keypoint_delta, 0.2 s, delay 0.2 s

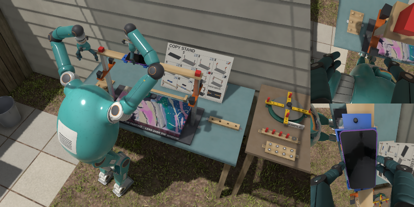R -167 1094 1363, 7 99 14, 40 -16 90, 70, tips 0 -48 145, 12 40 147, -12 40 146. L -507 1134 1421, 3 99 10, 98 0 -21, 104, tips 0 62 145, 12 -60 147, -12 -60 147. Base. Camera 2346, -3 75 66, 100 4 0

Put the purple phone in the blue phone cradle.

R501501496500497511489504484t500524497i500482497m500480497 L500500500504500499495500501t500500500i500500500m500500500 B500500500
